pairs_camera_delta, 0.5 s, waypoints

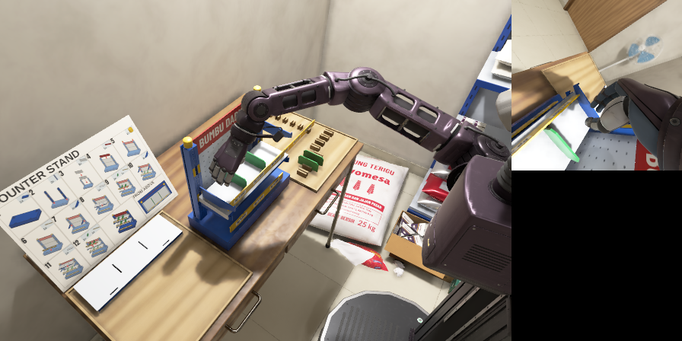R -69 19 874, -22 56 80, -45 67 -59, 18, tips 13 24 105, 18 54 105, 4 54 105, -11 55 102, -23 57 92. Base. Camera 873, 0 -70 -72

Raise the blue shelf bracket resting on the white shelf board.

position x=-27 y=+33 z=-17 rotation rx=-0.1 ry=+0.0 rz=+0.0 grip=+1 thumb thumb_x=+0 thumb_y=+0 thumb_z=+0 index index_x=+0 index_y=+0 index_z=+0 middle middle_x=+0 middle_y=+0 middle_z=+0 ring ring_x=+0 ring_y=+0 ring_z=+0 little little_x=+0 little_y=+0 little_z=+0 | base forward=+0 left=+0 turn_left=+0.0
